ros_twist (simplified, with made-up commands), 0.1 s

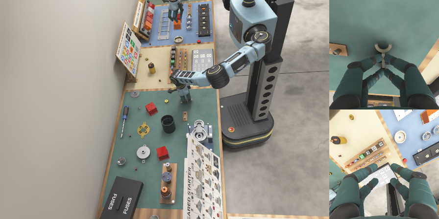R 398 -327 1079, 0 0 -100, -72 -70 0, 26, tips 19 -21 131, 19 21 131, -19 21 131, -19 -21 131. L 462 140 807, -17 1 -99, -10 -99 0, 1, tips 18 6 130, 19 -10 130, -19 -5 130, -19 6 130. Base. Camera 588 1174 2124, 2 -60 -80, -97 18 -16

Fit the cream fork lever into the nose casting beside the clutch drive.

right_twist: {linear: {x: 0.000, y: 0.000, z: 0.000}, angular: {x: 0.00, y: 0.00, z: 0.00}}
right_gripper: {position: 0.026}
right_thumb: {thumb_x: 0.000, thumb_y: 0.000, thumb_z: 0.000}
right_index: {index_x: 0.000, index_y: 0.000, index_z: 0.000}
right_middle: {middle_x: 0.000, middle_y: 0.000, middle_z: 0.000}
right_ring: {ring_x: 0.000, ring_y: 0.000, ring_z: 0.000}
left_twist: {linear: {x: -0.002, y: 0.001, z: 0.036}, angular: {x: 0.00, y: 0.00, z: 0.00}}
left_gripper: {position: 0.000}
left_thumb: {thumb_x: 0.000, thumb_y: 0.000, thumb_z: 0.000}
left_index: {index_x: 0.000, index_y: -0.010, index_z: 0.005}
left_middle: {middle_x: 0.000, middle_y: -0.010, middle_z: 0.005}
left_ring: {ring_x: 0.000, ring_y: 0.010, ring_z: 0.005}
cmd_vel: {linear: {x: 0.000, y: 0.000}, angular: {z: 0.00}}
